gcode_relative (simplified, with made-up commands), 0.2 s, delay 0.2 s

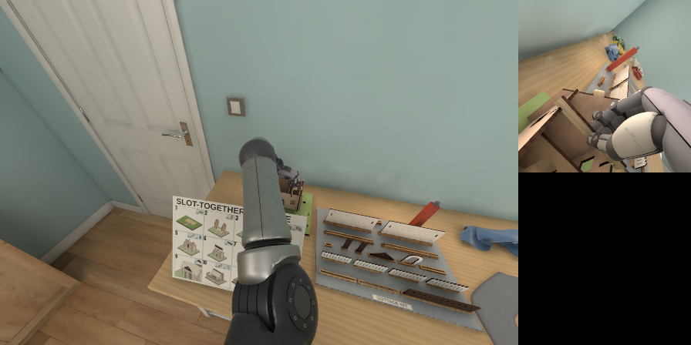R 76 -672 129, -24 0 -97, -97 1 24, 0, tips 12 34 104, 20 45 105, 4 45 105, -9 36 47. Base. Head -75 40. Camera 73 -85 677, 20 -74 -64, -96 -27 0

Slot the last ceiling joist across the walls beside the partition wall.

G91 G1 X0.5 Y0.3 Z-1.9
